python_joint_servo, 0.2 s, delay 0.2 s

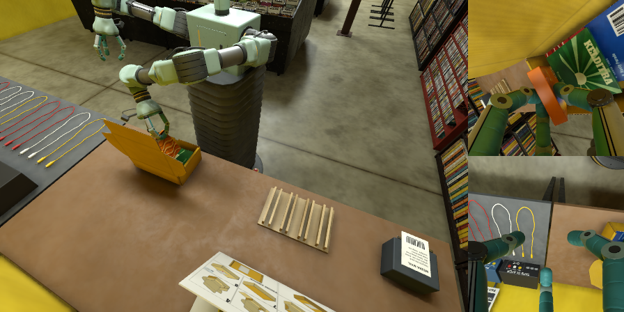R joints 123 74 -91 128 -125 130 112, 375 -373 339, 25 -7 -97, 26 97 0, 62, tips 0 -39 146, 34 20 147, -33 20 147. L joints 100 -4 -112 85 -141 130 -46, 509 40 171, 23 58 -78, 15 -81 -56, 9, tips 0 18 146, 5 -8 143, -5 -8 143. Torso joints 416. Base. Camera 835 624 768, -53 -37 -76, -57 82 0
right.servo_j([2.142, 1.293, -1.588, 2.226, -2.183, 2.261, 1.954])
right.gripper.move(0.062)
right.move_thumb(0.000, -0.039, 0.146)
right.move_index(0.034, 0.020, 0.147)
right.move_middle(-0.033, 0.020, 0.147)
left.servo_j([1.750, -0.071, -1.957, 1.491, -2.457, 2.267, -0.799])
left.gripper.move(0.009)
left.move_thumb(0.000, 0.018, 0.146)
left.move_index(0.005, -0.008, 0.143)
left.move_middle(-0.005, -0.008, 0.143)
torso.move(0.416)
base.move(0.000, 0.000, 0.000)

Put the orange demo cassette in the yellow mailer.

right.servo_j([2.142, 1.291, -1.587, 2.229, -2.182, 2.262, 1.959])
left.servo_j([1.648, -0.195, -2.094, 1.325, -2.475, 2.257, -0.830])
left.gripper.move(0.021)
left.move_thumb(0.000, -0.011, 0.127)
left.move_index(-0.019, 0.011, 0.119)
left.move_middle(0.020, 0.012, 0.119)
